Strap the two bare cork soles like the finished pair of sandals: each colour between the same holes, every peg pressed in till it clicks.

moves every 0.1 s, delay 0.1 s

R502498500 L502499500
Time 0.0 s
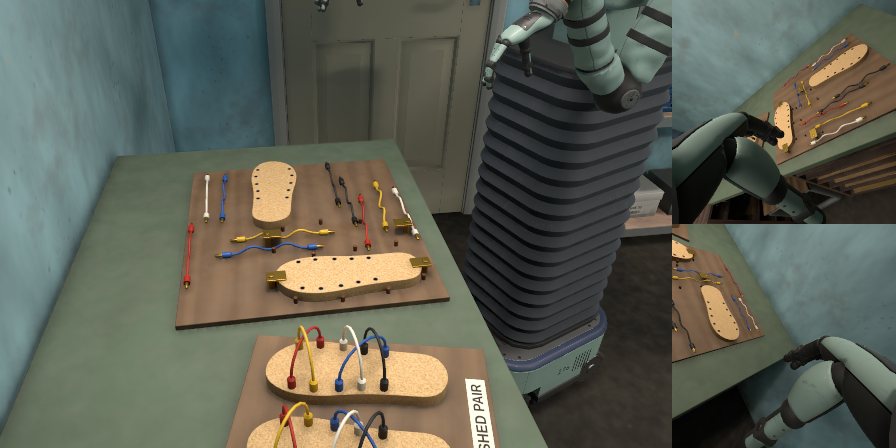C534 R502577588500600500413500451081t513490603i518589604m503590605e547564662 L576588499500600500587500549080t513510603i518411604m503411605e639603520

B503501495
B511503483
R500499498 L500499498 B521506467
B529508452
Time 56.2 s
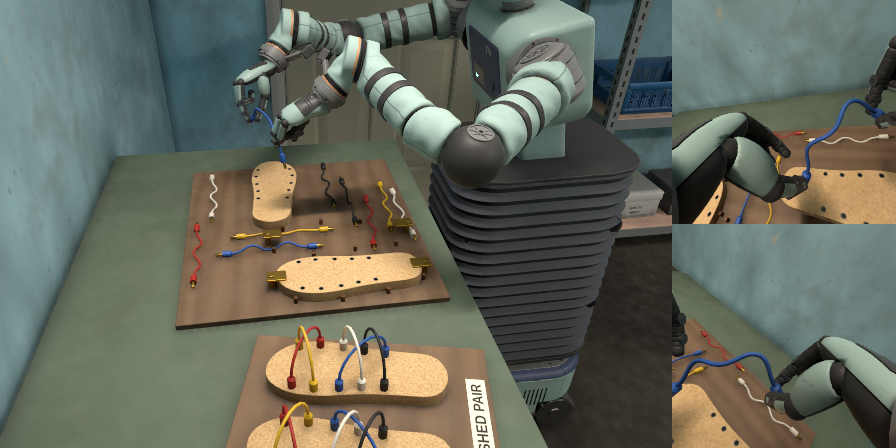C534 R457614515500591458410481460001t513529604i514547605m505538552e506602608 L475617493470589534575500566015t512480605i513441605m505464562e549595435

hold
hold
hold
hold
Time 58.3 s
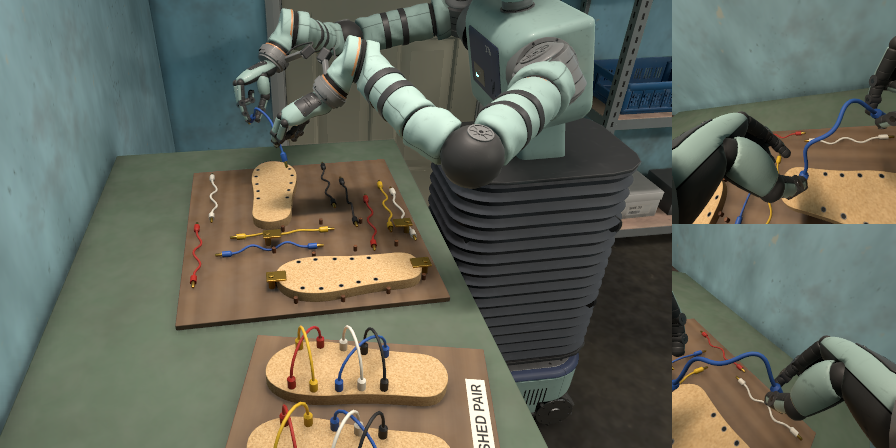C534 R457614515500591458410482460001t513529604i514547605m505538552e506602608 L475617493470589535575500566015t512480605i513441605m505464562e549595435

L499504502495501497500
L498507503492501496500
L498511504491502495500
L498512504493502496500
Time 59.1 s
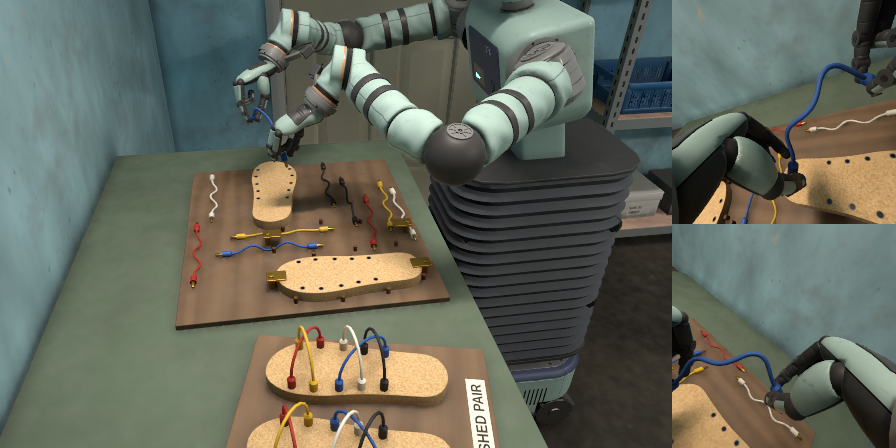C534 R457614515500591458410482460001t513529604i514547605m505538552e506602608 L473625494478595522578503563009t513475605i513444605m505464562e544597439

Lt500496500i500504500
L501498501t500496500i500504500
Lt500496500i500504500
Lt500495500i500504500
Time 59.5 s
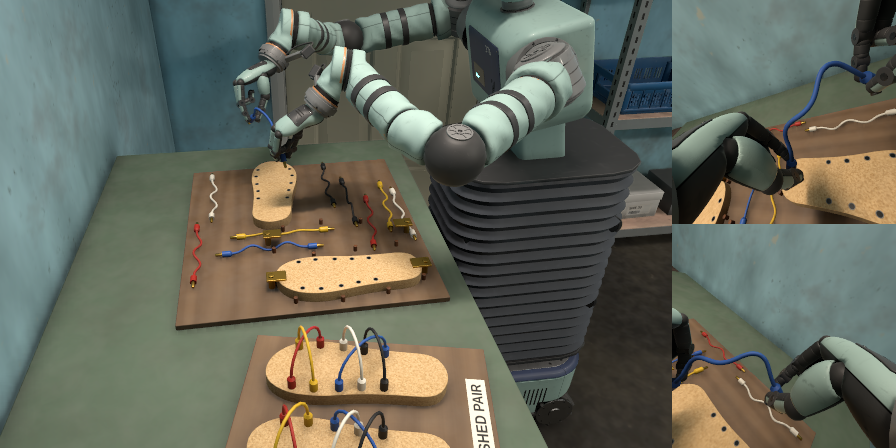C534 R457614515500591458410481460001t513529604i514547605m505538552e506602608 L473625494478595522578503563002t513471605i513448605m505464562e544597439

Lt500495500i500504500
R501502501498500498500 L502500501502500501500t500497499i500503499
R501506501495499496500 L502503502504500503500t501494497i501507497m500500498
R500512501492499493500 L502506502506500505500t501490496i502511496m500500497
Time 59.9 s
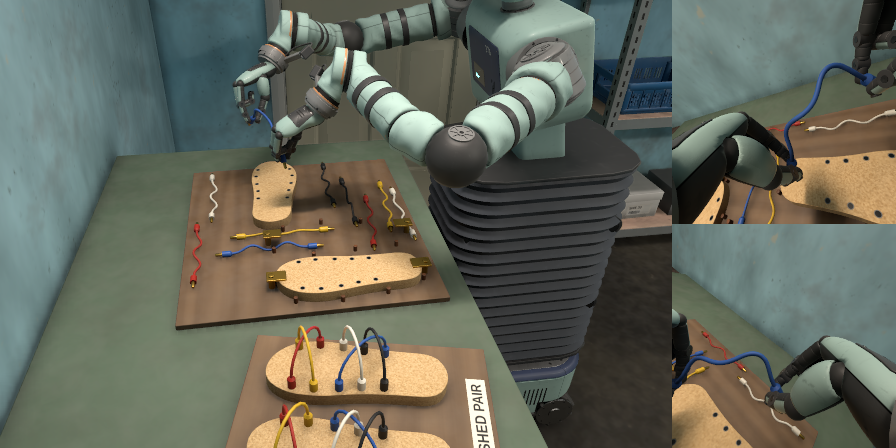C534 R457616515503589455410483460001t513529604i514547605m505538552e506604609 L474626494476594525578503563000t513469605i513449605m505464562e545598438

R500517501489499491500 L502509502509500506500i501509497
R500520500487499490500 L502511502511500507500t501489496m500500497
R499522500486499489500t503509497i501490496 L502512502511499508500
R499523500486500489500 L503511503511499509500i501509497m500500497
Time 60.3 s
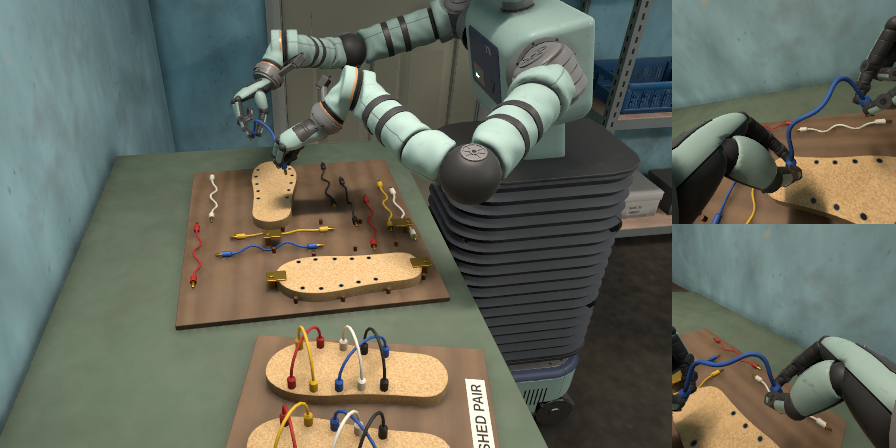C534 R456625514517578440408490461001t514529604i514547605m505538552e509613611 L474631495467586538577501564000t513469604i513450605m505463559e552605435

R500522500486500488500 L503512503511499509500t501494498i501506498
R501522500485500488500 L502512502511499508500m500500497
R500523500486501489500t498505499 L502513502511499508500
R500522500488501491500t497496502i499504502m500499510 L502513503509499508500m500500498
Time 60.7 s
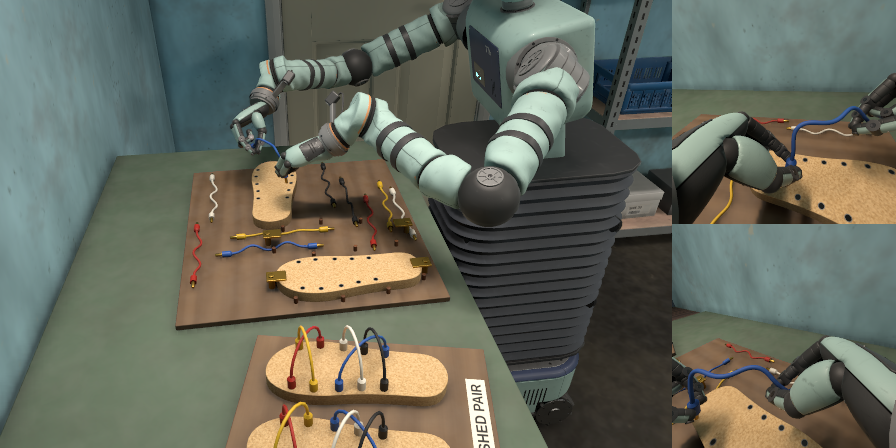C534 R456635513529558424407499463000t515533603i514542603m505538552e513623610 L474637497456573551576500565000t513469604i513450605m505463555e559614433

R500520500490501493500t497499502i499502502 L502512502508500506500
R501516501493501495500t499501501i500500501 L502510502505500504500m500499498
R501511501496501497500t499504500i500497500 L502508501502500502500
R501505501t500505500i501496500 L501505501501500501500
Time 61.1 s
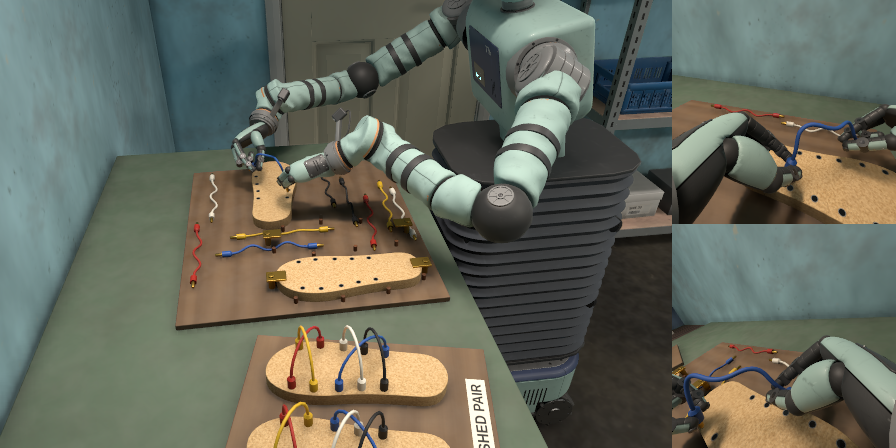C534 R456643512533547418407502464000t513532604i514544605m505537562e517629608 L474642497451566557576500565000t513469604i513450605m505463553e564619433

hold
Rt500505500i501495498
Rt500506500
Rt500508499
